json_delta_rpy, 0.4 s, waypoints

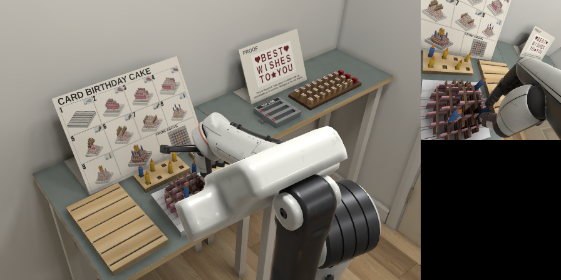R 505 -143 118, 3 -1 -100, 79 -62 3, 3, tips 21 49 177, 23 83 178, 9 63 89, -14 60 79, -31 59 72. Base. Camera -234 387 973, 63 -46 -62, -59 -81 0

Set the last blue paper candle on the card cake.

{"arm": {"position": {"x": -0.1, "y": -0.1, "z": 0.0}, "grip": 0.05, "thumb": {"thumb_x": 0.1, "thumb_y": -2.4, "thumb_z": 0.0}, "index": {"index_x": -1.0, "index_y": 2.5, "index_z": 0.0}, "middle": {"middle_x": 0.1, "middle_y": -1.0, "middle_z": 9.7}, "ring": {"ring_x": 0.1, "ring_y": -2.5, "ring_z": 8.5}, "little": {"little_x": 0.9, "little_y": -3.7, "little_z": 7.4}}}
